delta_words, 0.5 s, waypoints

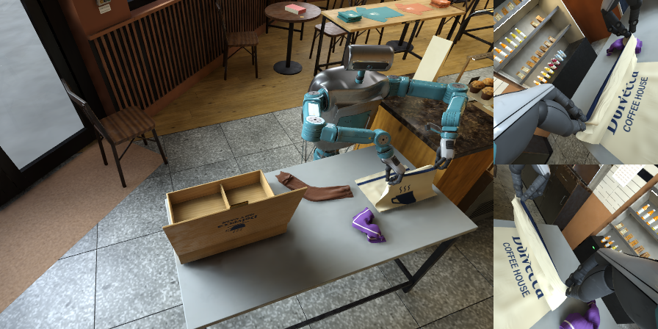R 634 996 893, 0 100 0, 69 0 -72, 0, tips 13 37 125, 23 49 125, 5 53 126. L 883 996 979, 0 100 0, 10 0 99, 0, tips 14 -39 125, 24 -48 125, 5 -50 126. Base. Camera 1162, -1 70 71, 100 2 0

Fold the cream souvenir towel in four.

R left 12 down 36 away 35 tipaway 0t504526490i496487494m499491496 L left 12 down 36 away 33 tipaway 0 open 1t503478491i496514494m500507496 B500500500
